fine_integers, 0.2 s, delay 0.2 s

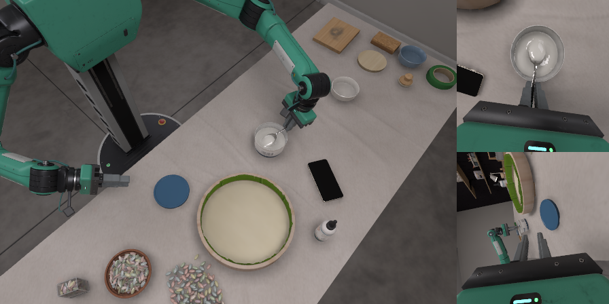R 495 -258 123, 58 71 -39, -26 -30 -92, 20. L 722 258 88, -14 -13 -98, -95 30 9, 8. Camera 968 -314 976, -32 35 -88, 73 68 0
49458,-25784,12306,-18829,6782,-4333,1967,72230,25775,8814,17491,-23771,404,763

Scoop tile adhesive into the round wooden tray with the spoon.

49472,-25778,12295,-18830,6780,-4336,1967,72724,26982,10515,15973,-21802,2652,0
